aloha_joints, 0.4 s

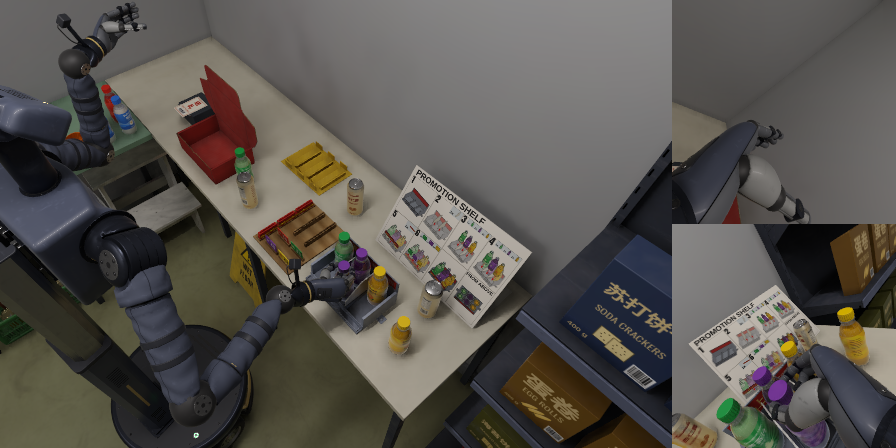R joints -31 42 10 115 -21 -34 143, 475 -453 165, 86 28 -42, 31 -95 1, 15, tips 15 25 124, 15 66 125, 6 44 72, -10 40 64, -21 39 57. L joints 41 24 9 134 8 -85 103, 546 331 606, 92 -40 5, -40 -92 -1, 96, tips 15 12 123, 21 -106 124, 4 -106 125, -13 -107 122, -28 -104 102. Torso joints 821. Base. Camera -70 -867 1272, 47 38 -80, 62 -78 -1
[0.710, 0.416, 0.155, 2.345, 0.148, -1.483, 1.795, 1.00, 0.015, 0.012, 0.123, 0.021, -0.106, 0.124, 0.004, -0.106, 0.125, -0.013, -0.107, 0.122, -0.028, -0.104, 0.102, -0.533, 0.730, 0.180, 2.014, -0.362, -0.588, 2.493, 0.16, 0.015, 0.025, 0.124, 0.015, 0.066, 0.125, 0.006, 0.044, 0.072, -0.010, 0.040, 0.064, -0.021, 0.039, 0.057, 0.821, 0.000, 0.000, 0.000]

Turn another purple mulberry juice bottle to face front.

[0.710, 0.416, 0.155, 2.345, 0.148, -1.483, 1.795, 1.00, 0.015, 0.012, 0.123, 0.021, -0.106, 0.124, 0.004, -0.106, 0.125, -0.013, -0.107, 0.122, -0.028, -0.104, 0.102, -0.533, 0.729, 0.179, 2.014, -0.362, -0.589, 2.493, 0.01, 0.017, 0.042, 0.119, 0.017, 0.050, 0.121, 0.006, 0.044, 0.067, -0.010, 0.040, 0.059, -0.020, 0.041, 0.054, 0.821, 0.000, 0.000, 0.000]
